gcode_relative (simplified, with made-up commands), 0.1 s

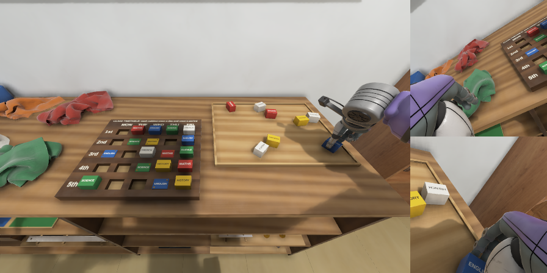R 462 -516 838, 0 0 -100, 35 -94 0, 28, tips 15 22 125, 24 65 126, 7 65 126, -10 40 66. L 300 474 993, 0 0 -100, -100 0 0, 96, tips 15 12 123, 21 -106 124, 4 -106 125, -13 -107 122. Base. Head -10 44. Camera 194 -15 1210, 70 -13 -70, -18 -98 0

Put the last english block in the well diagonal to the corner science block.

T1 G91 G1 X0.0 Y0.0 Z1.0 A0.0 B0.0 C0.0 S11.3
T1 M100 (thumb) 0.8 5.5 -1.5
T1 M100 (index) -0.1 -2.4 -0.8
T1 M100 (middle) -0.5 -2.1 -1.4
T1 M100 (ring) 0.1 -0.7 -1.7
